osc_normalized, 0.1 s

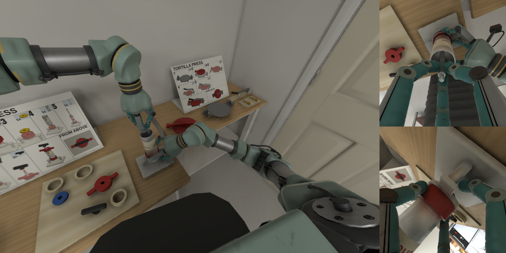R 500 -11 52, 32 72 -62, -92 7 -39, 61, tips 0 -35 146, 31 18 147, -37 25 148. L 503 2 226, -1 0 -100, 37 -93 0, 6, tips 0 10 146, 10 -6 146, -10 -6 146. Base. Camera 104 -29 576, 68 -25 -69, -35 -94 0

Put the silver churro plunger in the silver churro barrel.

[0.000, 0.000, 0.000, 0.000, 0.000, 0.000, 0.35, 0.000, 0.000, 0.000, 0.000, 0.000, 0.000, 0.000, 0.000, 0.000, 0.000, -0.002, 0.004, 0.000, 0.000, 0.000, 0.93, 0.000, 0.026, 0.010, 0.025, -0.019, 0.013, -0.025, -0.013, 0.013, 0.000, 0.000, 0.000]
